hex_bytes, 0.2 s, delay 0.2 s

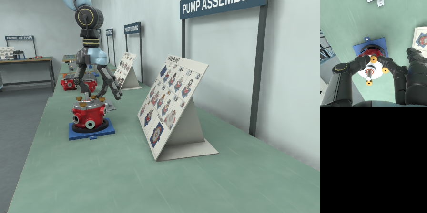R -266 206 907, -6 100 0, 100 6 2, 18, tips 0 -21 173, 30 98 175, 0 20 179, -30 98 175. Base. Camera 338, -1 28 96, 100 2 0

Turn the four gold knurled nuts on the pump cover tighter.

800800800800800800DB08007C28048008008008008257FC800800800800800800
